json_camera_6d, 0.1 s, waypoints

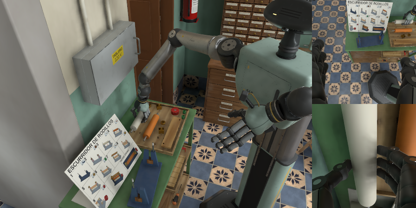R -106 86 1651, -16 72 68, 93 34 -14, 38, tips 0 -28 144, 23 28 147, 0 28 146, -23 28 146. L 221 76 803, -64 35 68, 44 -57 70, 126, tips 0 76 145, 23 -74 147, 0 -74 147, -23 -74 147. Base. Camera 1195, -3 -77 -63
{"right": {"position": [-0.106, 0.086, 1.651], "rotation": [0.327, -0.606, 0.725, 0.931, 0.337, -0.138], "gripper": 0.038, "thumb": [0.000, -0.028, 0.144], "index": [0.023, 0.028, 0.147], "middle": [0.000, 0.028, 0.146], "ring": [-0.023, 0.028, 0.146]}, "left": {"position": [0.221, 0.076, 0.803], "rotation": [-0.629, -0.748, -0.213, 0.435, -0.565, 0.700], "gripper": 0.126, "thumb": [0.000, 0.076, 0.145], "index": [0.023, -0.074, 0.147], "middle": [0.000, -0.074, 0.147], "ring": [-0.023, -0.074, 0.147]}, "base": [0.000, 0.000, 0.000]}

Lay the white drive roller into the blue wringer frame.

{"right": {"position": [-0.104, 0.085, 1.650], "rotation": [0.336, -0.596, 0.730, 0.928, 0.344, -0.147], "gripper": 0.023, "thumb": [0.000, 0.000, 0.133], "index": [0.023, 0.011, 0.142], "middle": [0.000, 0.011, 0.142], "ring": [-0.023, 0.010, 0.141]}, "left": {"position": [0.222, 0.076, 0.802], "rotation": [-0.628, -0.749, -0.214, 0.435, -0.565, 0.701], "gripper": 0.126, "thumb": [0.000, 0.076, 0.145], "index": [0.023, -0.074, 0.147], "middle": [0.000, -0.074, 0.147], "ring": [-0.023, -0.074, 0.147]}, "base": [0.000, 0.000, 0.000]}
